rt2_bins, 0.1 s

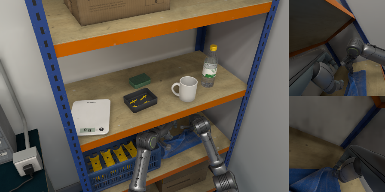R 851 -479 564, 20 -10 -97, 84 -49 23, 0, tips 17 45 148, 20 62 150, 7 54 75, -12 51 66, -26 50 60. L 763 -284 714, 22 -52 -83, -46 69 -56, 25, tips 18 -26 148, 18 -86 149, 7 -52 89, -12 -48 79, -25 -46 70. Camera -6 252 1682, 71 -34 -62, -45 -89 -2

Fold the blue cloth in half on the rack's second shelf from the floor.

0 128 128 127 128 129 128 255 128 128 128 128 128 128 128 128 128 128 128 128 128 128 128 124 130 128 127 126 129 200 128 128 128 128 128 128 128 128 128 128 128 128 128 128 128
